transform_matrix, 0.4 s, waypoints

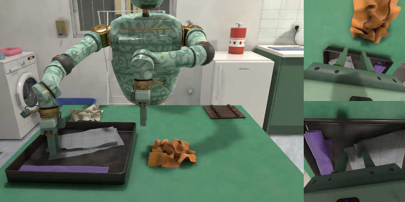R 669 -277 28, 15 4 -99, -95 -27 -16, 43. L 586 35 109, 7 0 -100, 100 4 7, 40. Base. Camera 1358 122 479, -93 -7 -36, -7 100 -1
right matrix: 0.276 -0.949 0.155 0.669 -0.961 -0.273 0.040 -0.277 0.004 -0.160 -0.987 0.028; gripper: 0.043
left matrix: -0.041 0.997 0.068 0.586 0.999 0.041 0.004 0.035 0.001 0.068 -0.998 0.109; gripper: 0.040
base: 0.000 0.000 0.000

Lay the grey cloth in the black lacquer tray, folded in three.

right matrix: 0.294 -0.941 0.169 0.681 -0.956 -0.290 0.049 -0.272 0.003 -0.176 -0.984 0.027
left matrix: -0.041 0.997 0.067 0.586 0.999 0.041 0.005 0.035 0.002 0.067 -0.998 0.110
